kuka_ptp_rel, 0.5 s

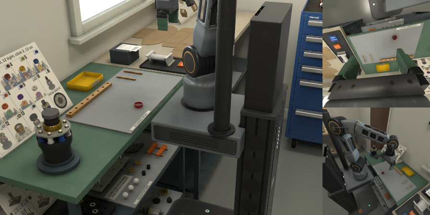R joints 40 -20 126 0 74 -39, 259 -167 1152, 0 0 -100, 1 100 0, 94. Torso joints 526. Base. Camera -353 1289 1626, 36 -80 -47, -92 -40 -3

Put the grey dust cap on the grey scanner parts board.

PTP_REL {A1 -26.79, A2 -3.52, A3 0.65, A4 -0.38, A5 3.09, A6 29.85}
GRIP(68.0)
